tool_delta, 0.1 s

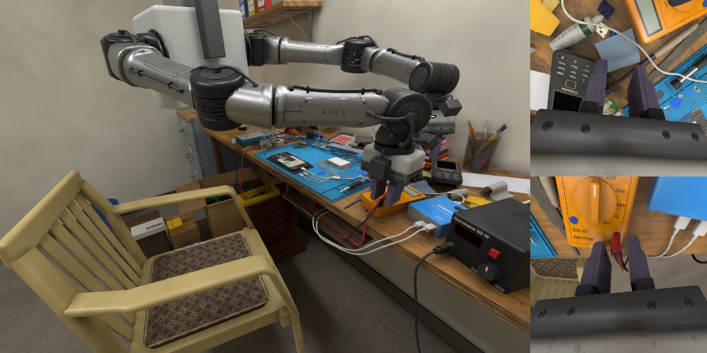R 225 274 441, -1 100 5, 56 5 -83, 22. L 357 238 545, -13 94 -32, -92 0 38, 26. Base. Camera 331, -4 43 90, 100 10 0

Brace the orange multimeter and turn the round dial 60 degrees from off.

R500500498500500500500 L500500500 B500500500
